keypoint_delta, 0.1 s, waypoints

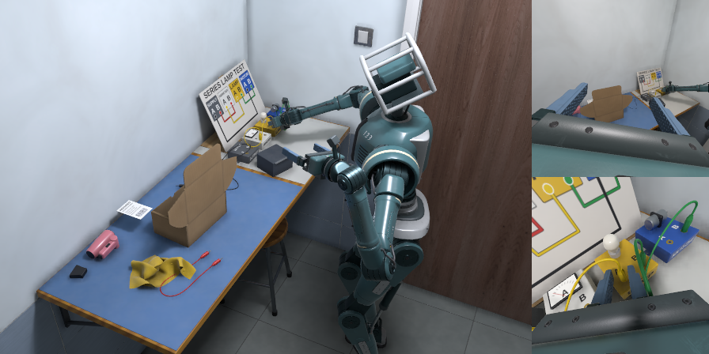R 31 1390 2412, -46 55 70, 84 0 55, 26. L 103 910 1419, -59 7 80, 79 25 56, 110. Base. Camera 1460, 0 58 82, 100 0 0

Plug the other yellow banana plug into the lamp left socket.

R502501500496502497504502503 L500501500 B500500500
